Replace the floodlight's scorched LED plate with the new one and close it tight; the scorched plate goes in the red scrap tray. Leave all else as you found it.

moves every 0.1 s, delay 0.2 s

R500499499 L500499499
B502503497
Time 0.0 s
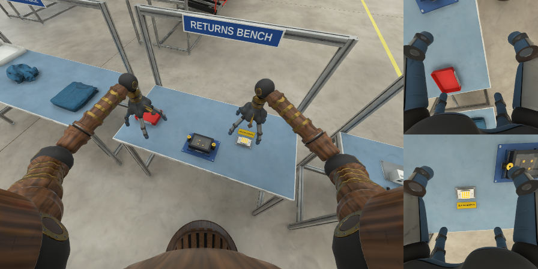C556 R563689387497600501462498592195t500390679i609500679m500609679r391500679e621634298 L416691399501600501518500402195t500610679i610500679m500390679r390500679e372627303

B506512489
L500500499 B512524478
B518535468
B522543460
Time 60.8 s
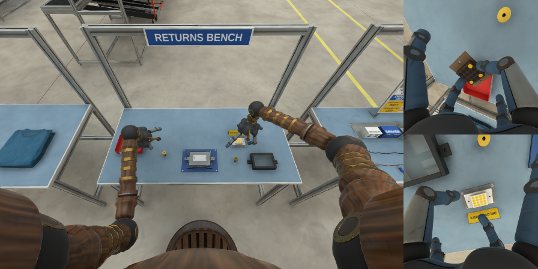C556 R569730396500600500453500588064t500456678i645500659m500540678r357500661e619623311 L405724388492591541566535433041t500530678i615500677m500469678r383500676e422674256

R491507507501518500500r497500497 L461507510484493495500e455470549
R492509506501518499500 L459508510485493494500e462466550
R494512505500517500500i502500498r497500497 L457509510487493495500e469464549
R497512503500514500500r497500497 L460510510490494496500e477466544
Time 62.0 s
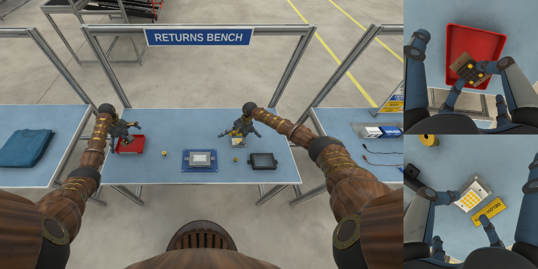C556 R564738401500600500499500600068t500456679i644500659m500543679r363500665e609629314 L371735396500600500582500443041t500530678i615500677m500469678r383500676e389649294

R501499499 L501499499
R501499499r495500496 L502499498
Rr495500496
Rr495500496
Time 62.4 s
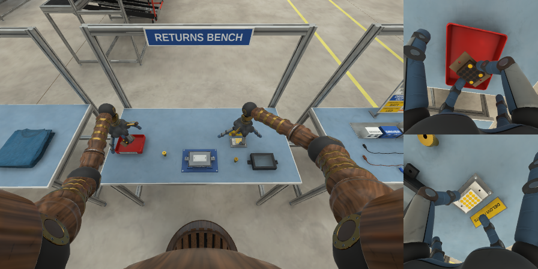C556 R564738401500600500499500600068t500456679i644500659m500543679r360500663e609629314 L371735396500600500582500443041t500530678i615500677m500469678r383500676e389649293

Rr497500497
R501500499 L500499499
L502507499
L504518499
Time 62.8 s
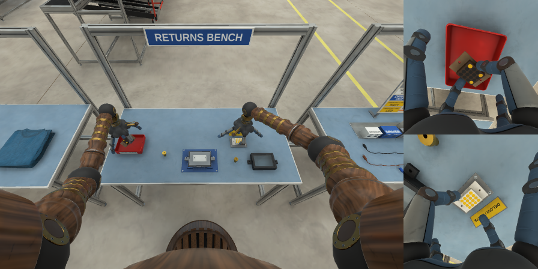C556 R564738401500600500499500600068t500456679i644500659m500543679r356500659e608629314 L371735396500600500582500443041t500530678i615500677m500469678r383500676e389649293

R500505499 L504524498
R501513498500501500500 L502525498
R500515498 L500521499
R500513498t500502500i502500498m500499500 L500514499m501509496r501500501
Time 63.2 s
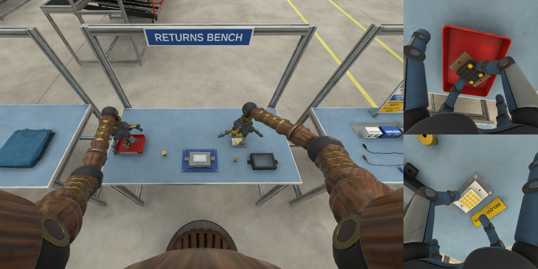C556 R564739402500600500499500600068t500456679i644500659m500543679r354500658e608630314 L372742396500600500582500443041t500530678i615500677m500469678r383500676e391649295

R500511498t500501500 L501507498t500497499m500504499r501500500
R501509498t500504498i500500499m500494498r503500503 L501503498t500501500m500499500r500500499
R500506499t500504500i502500498m500497500r499500500 Lt500501500r499500500
R500504499t500509501i503500497m500493501 Lt500502500m500498500r499500500
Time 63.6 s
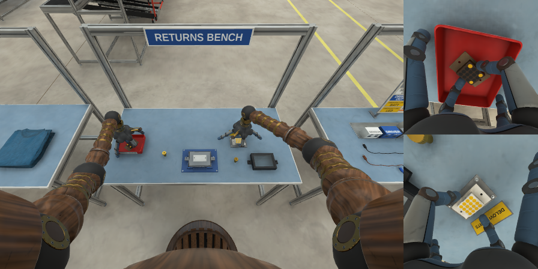C556 R564746401500600500500500600066t500457679i644500660m500543679r354500658e604632314 L372750396500600500582500443041t500530678i615500677m500469678r384500677e393648297

Rt500510501m500491501 Lt500502500m500498500
Rt500501499m500498499 Lt500505500i502500499m500495500r499500499
Rt500505498i502500498m500491497r502500501 Lt500508500i516500491m500493500r485500492
Rt500508497i498500502m500488496r506500505 L501499498i517500491r481500489
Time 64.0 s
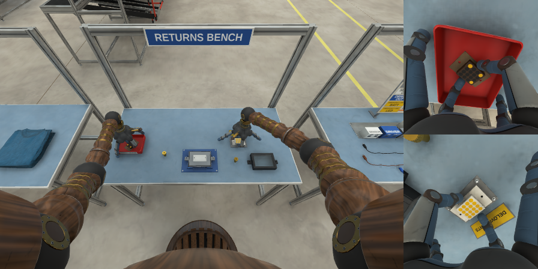C556 R564748401500600500500500600051t500466679i641500662m500536679r355500658e603633314 L372750396500600500582500443046t500533679i615500677m500467679r383500677e393648298

Rt500510497i494500505m500487496r509500507 Li517500490m500496500r481500488
Ri493500505r508500506 Li516500489r485500489
Ri492500505r505500504 Li513500490r489500492
R501499498i494500504r502500501 L501497498i509500492r493500494
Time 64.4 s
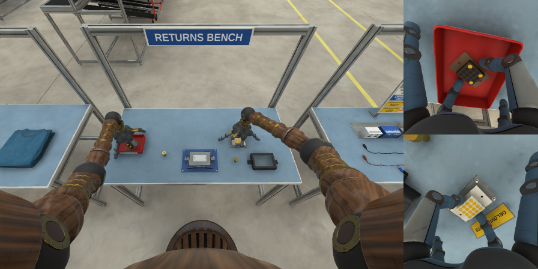C556 R564748401500600500500500600041t500469678i639500664m500530678r364500666e603633314 L372750396500600500582500443060t500540679i632500669m500460679r366500667e393648298

Ri492500505 Li504500496
Ri492500505 Li504500496r498500498
Ri493500504r505500503 Li503500497r495500496
Ri495500503r506500504
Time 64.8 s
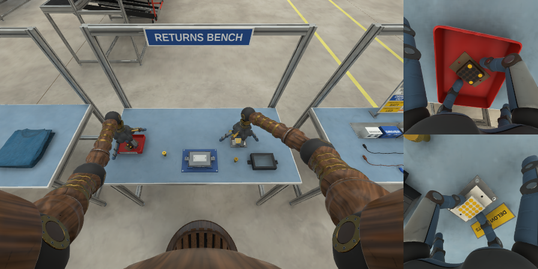C556 R564748401500600500500500600041t500469678i630500670m500530678r371500671e603633314 L372750396500600500582500443061t500541679i641500662m500460679r357500661e393648297

R500495499 L500494499r497500497
R500486499i497500502e504493504 L500480499i503500497
R498476497502500500500e513491500 L501468498501498500500i506500495
R493467493506500500500i499500500r499500499e522494491 L503464497503494500500
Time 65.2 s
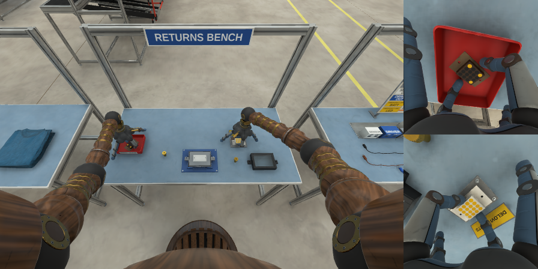C556 R564747401500600500500500600041t500469678i622500675m500530678r375500674e603633314 L372749396500600500582500443061t500541679i640500663m500460679r354500657e393648297

R486466489511500500500e526498483 L506466496504490500500i505500496
R481473486514500501500 L510472497505487501500i503500497
R479481485516500502500i498500501r502500501 L513478497507484500500
R478487486517499502500 L514482497507483499500e509512484
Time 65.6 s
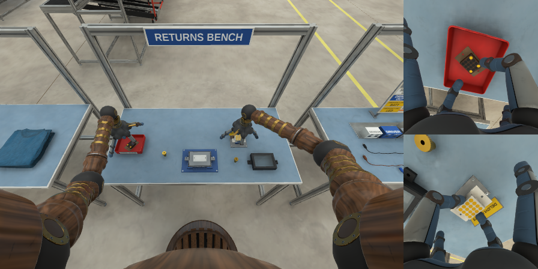C556 R561735399501600510500490600041t500469678i620500676m500530678r376500674e614630308 L373735395500600504587502451061t500541679i645500659m500460679r354500657e392653289

R478490486518499502500i497500501r504500502 L514485498507484499500
R477492486518500503500 L514486498508484499500
R476494485518500504500 L514487497508484498500
R474495483517499505500i498500500r502500501e498523465 L515488497508484497500
